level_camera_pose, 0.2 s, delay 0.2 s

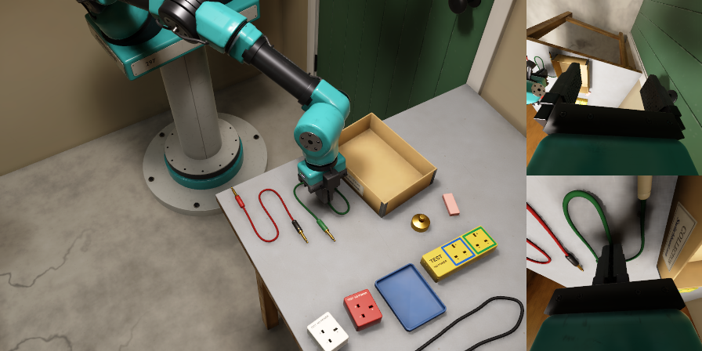R 85 1013 693, 9 98 -16, 87 0 49, 4. L 200 720 1116, 0 100 0, 82 0 58, 94. Camera 1051, -4 80 59, 100 5 0
R521753423509598484587500549004 L550680529500600500582500558094

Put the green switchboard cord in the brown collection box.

R521729423513598483587497550000
